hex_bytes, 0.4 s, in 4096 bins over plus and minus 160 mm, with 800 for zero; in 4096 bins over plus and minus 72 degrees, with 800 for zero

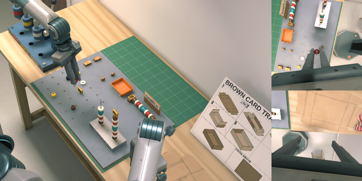R 96 1207 715, 0 100 0, 55 0 -84, 128. L -188 1307 1250, 21 97 -13, -54 0 -84, 20. Base. Camera 1480, 4 74 68, 100 -5 0

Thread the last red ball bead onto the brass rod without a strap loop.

800804802800800800000C6F927775800800800FFC800800800
